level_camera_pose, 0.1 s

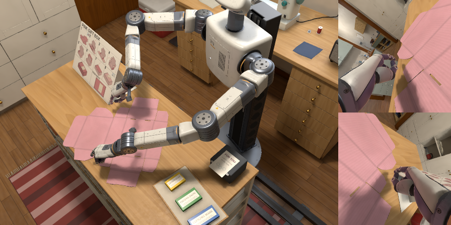R -325 1185 1091, 9 97 24, -99 7 8, 0, tips 33 78 94, 29 110 122, 5 40 64, -10 38 59, -22 37 54. L -386 1203 732, -28 95 -16, 92 22 -31, 0, tips 32 -78 95, 29 -110 122, 5 -40 64, -10 -38 59, -22 -37 55. Base. Camera 2092, -6 77 64, 100 7 0
R419796523509597524401507508000t500500500i500500500m500500500r500500500l500500500 L403801433472595484592522469000t500500500i500500500m500500500r500500500l500500500 B500500500

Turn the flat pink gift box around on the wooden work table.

Rl500499500 L402801433472595484592522468000l500501501
